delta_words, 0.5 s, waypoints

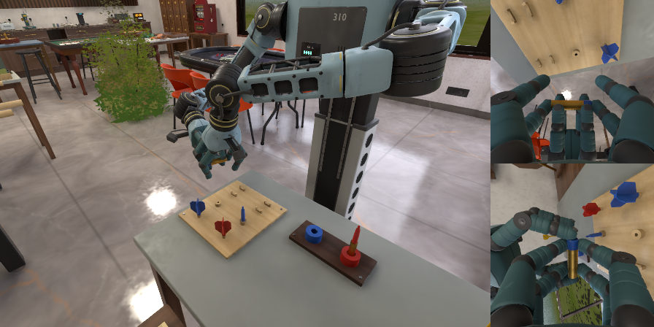R -83 343 568, 44 36 -82, -15 93 33, 8, tips 19 -11 131, 19 13 131, -19 13 130, -19 -11 131. L -71 344 547, -15 95 27, -87 -1 -48, 55, tips 19 36 131, 19 -35 131, -19 -33 131, -19 33 131. Base. Camera 487, -1 53 85, 100 2 0

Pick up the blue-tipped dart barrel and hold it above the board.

R away 1 close 8t500516492i500476487m500477488r500524487 L right 6 up 6 near 11 tipaway 0 open 8t500503500i500496500m500506499r500493499 B500500500
